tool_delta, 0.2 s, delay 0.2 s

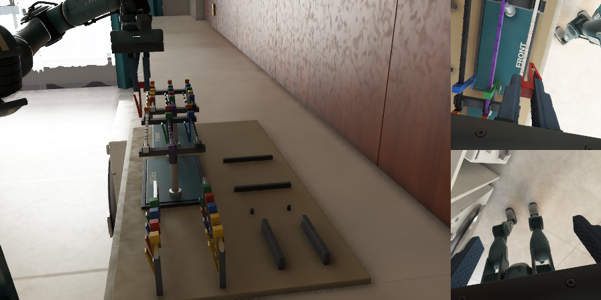R -363 223 324, 0 100 0, -58 0 -82, 110. L -191 231 965, 3 99 -15, -99 0 -15, 14. Base. Camera 481, -1 37 93, 100 2 0

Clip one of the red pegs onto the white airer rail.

R500500500 L435504528500488500486 B500500500
